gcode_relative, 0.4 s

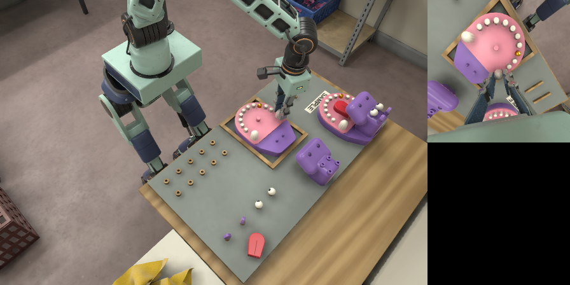R 456 161 84, 0 0 -100, -91 41 0, 21. Base. Camera 741 -418 865, -38 38 -85, 70 71 0

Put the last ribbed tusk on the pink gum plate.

G91 G1 X-0.4 Y0.6 Z-3.0 A0.0 B0.0 C41.1 S36.1
